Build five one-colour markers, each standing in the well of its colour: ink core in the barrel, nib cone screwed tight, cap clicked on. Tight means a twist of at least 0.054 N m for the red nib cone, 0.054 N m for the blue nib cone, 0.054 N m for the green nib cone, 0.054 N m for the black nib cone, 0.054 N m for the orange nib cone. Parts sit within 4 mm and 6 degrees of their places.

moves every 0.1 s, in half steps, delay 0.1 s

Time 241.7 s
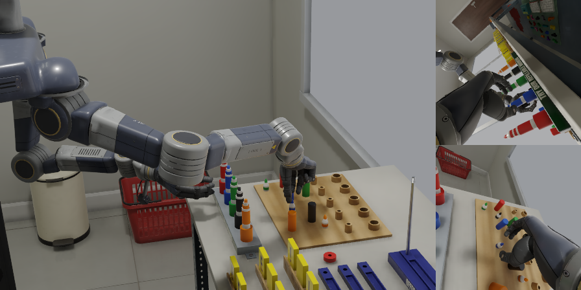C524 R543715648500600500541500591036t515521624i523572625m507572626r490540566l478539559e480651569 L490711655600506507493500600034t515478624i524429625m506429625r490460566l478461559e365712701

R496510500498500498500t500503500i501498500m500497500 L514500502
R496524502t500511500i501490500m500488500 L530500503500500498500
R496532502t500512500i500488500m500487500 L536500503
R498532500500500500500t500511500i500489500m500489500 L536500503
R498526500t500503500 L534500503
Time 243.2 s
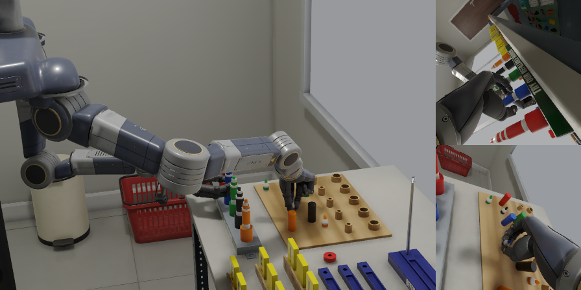C524 R543724648500600500540500591007t515535624i523558625m506556625r490540561l479539555e480656571 L502711655600505507493500600032t515477624i524429625m506429625r490460566l478461559e374712689

R458440509502474500500l500501498e500474486 Lt500496500i500504500m501504500
R438432512502460498500r500501498l500501498e495476480 Lt500496500i500504500m500504500
R424430514502452498500i499490496 Lt500496500i500504500m500504500
R420432514502450500500 Lt500496500i500504500m500504500
R418436516504448502500r499501499l500501499 L498498500t500496500i500504500m500504500
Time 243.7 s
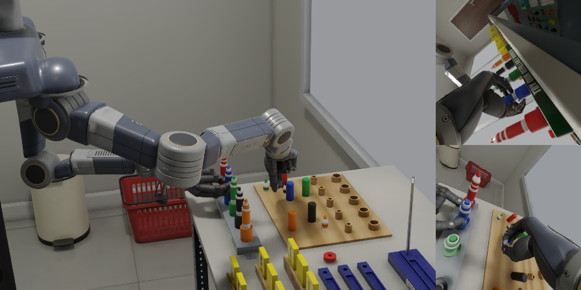C524 R531708650502600501513499599007t515536624i524558625m506556625r490541557l478541552e479650566 L502711655600505507493500600018t515470624i524436625m506436625r490460566l478461559e374712689

R418440516504446502500e504484502 Lt500501500i500505500m500505500
R418444516502446502500e508484510 Lt500496499i500501500m500501500
R420454516502450502500m500493497r500502499e508488512 Lt501488496i499504498m500503498r500500498l501500499
R440478512502462502500 Lt502479493i499506497m499506496r500500497l501500497
R462498507502476502500 Lt502480493i498509497m499509496r500500497
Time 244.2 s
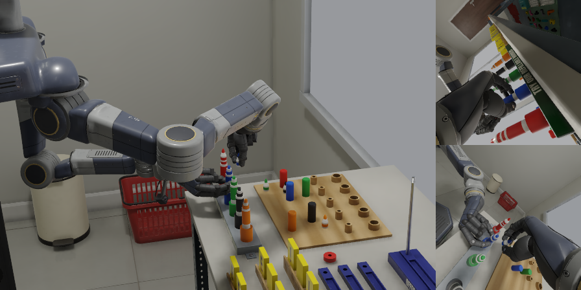C524 R509693655500600504464496593006t515536624i524557625m506556625r490542556l478542551e479646566 L502711655600505507493500600014t516468624i524439625m507438625r490460566l479461559e374712689

R480504505500488500500 Lr500500497l501500497
R492502502500496500500 Lr500500497
Li499509497r500500497l500500498
Lr500500497l500500498
hold
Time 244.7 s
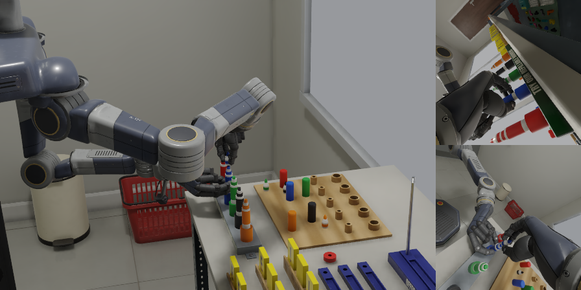C524 R504693656499600505453495588006t515536624i525557625m506556625r490543556l478542551e480647567 L502711655600505507493500600012t515466624i523439625m506439625r490460561l479460555e374712689

Lt501482494r500499498l500499498
hold
hold
R496504498502498500500t501515495m500493497 Lr499499498l500499499
R496510496t501514495i497492497m500494497
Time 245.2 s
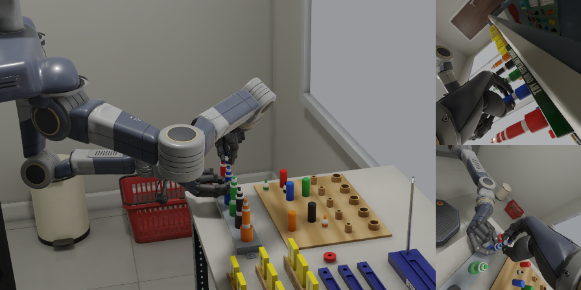C524 R504693656499600505453495588006t515536624i525557625m506556625r490543556l478542551e480647567 L502711655600505507493500600012t515466624i523439625m506439625r491459558l479459552e374712689

R496510498t501513495
R498508500t501513496i498493498m499495498 Lt502482494r500498499
R498506500500492498500t501513496
R498504500500480500500
R498500502500466500500t501512496e517498534
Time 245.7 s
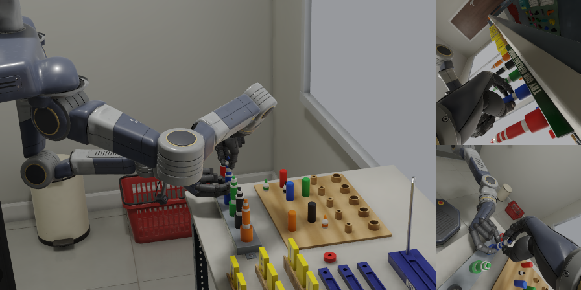C524 R504696655499600506450494587007t515536624i524558625m506557625r490543556l478542551e479649567 L502711655600505507493500600012t515466624i523439625m506439625r490457556l478459551e374712689

R498500502500454500500t501511496
R498500502500446500500e526490557
R498500504500442498500
R498500502500444498500
R496500502498450500500
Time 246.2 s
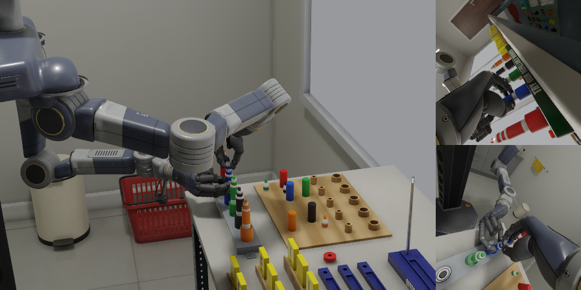C524 R504696655497600505418494557007t515535624i524558625m506556625r490543556l478542551e485648580 L502711655600505507493500600012t515466624i523439625m506439625r490457556l478459551e374711689

R496500502498462500500e511488546
R496500502500476498500t498511496m500498499
R498500500500488500500
hold
hold
